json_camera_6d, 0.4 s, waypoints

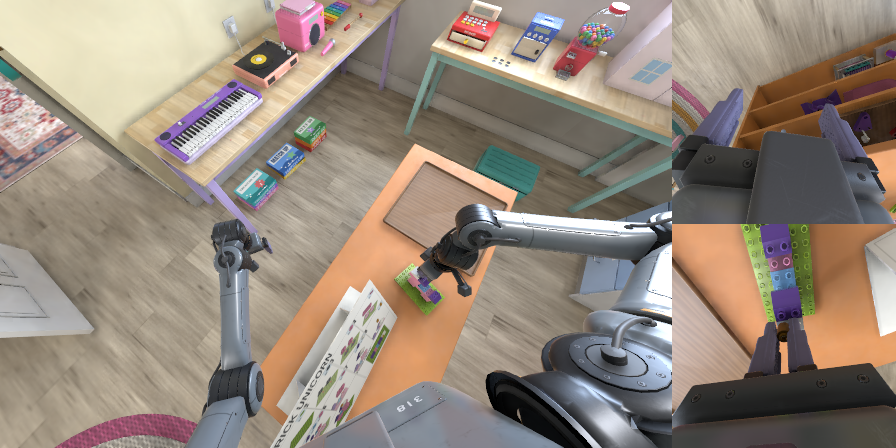R 282 149 712, 0 40 91, -78 57 -25, 14. L -286 109 795, 0 40 92, 92 -36 16, 94. Base. Camera 1621, 0 -40 -92
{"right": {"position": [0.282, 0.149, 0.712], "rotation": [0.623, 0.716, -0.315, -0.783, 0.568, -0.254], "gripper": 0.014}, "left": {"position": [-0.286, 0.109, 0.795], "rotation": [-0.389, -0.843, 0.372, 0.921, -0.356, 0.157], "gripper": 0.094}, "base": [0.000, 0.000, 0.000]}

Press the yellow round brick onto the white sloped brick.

{"right": {"position": [0.282, 0.151, 0.718], "rotation": [0.627, 0.710, -0.321, -0.779, 0.573, -0.253], "gripper": 0.000}, "left": {"position": [-0.286, 0.109, 0.795], "rotation": [-0.389, -0.843, 0.372, 0.921, -0.356, 0.157], "gripper": 0.094}, "base": [0.000, 0.000, 0.000]}
